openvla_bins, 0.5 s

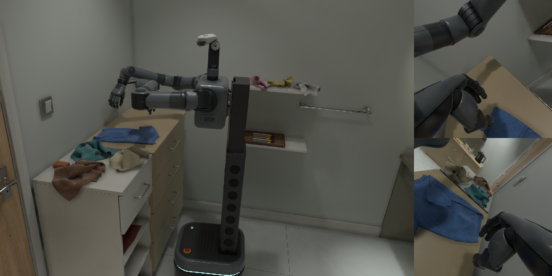R -572 -212 2101, -18 89 41, -27 35 -89, 38, tips 17 20 123, 26 74 125, 6 75 124, -15 75 121. L -357 -176 2088, -5 91 42, -13 41 -90, 37, tips 17 -20 124, 26 -74 125, 6 -74 125, -15 -74 121. Base. Camera 1735, 5 -92 -38

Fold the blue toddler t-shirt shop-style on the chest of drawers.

136 175 119 126 105 109 72 128 132 128 127 124 128 128 125 128 128 125 128 120 154 156 122 120 126 83 128 128 128 128 130 128 128 129 128 128 129 128 128 128 128
